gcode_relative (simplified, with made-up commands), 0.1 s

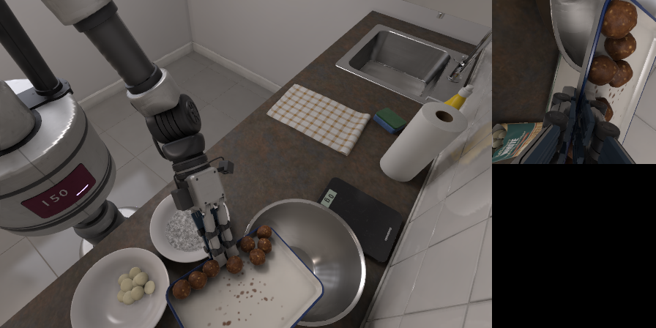R 578 124 180, 69 -32 -64, 69 3 73, 6. Camera 686 27 663, -34 48 -81, 78 62 4

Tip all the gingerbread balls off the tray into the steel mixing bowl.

G91 G1 X0.5 Y1.9 Z4.3 A-2.8 B0.6 C-0.1 S0.0
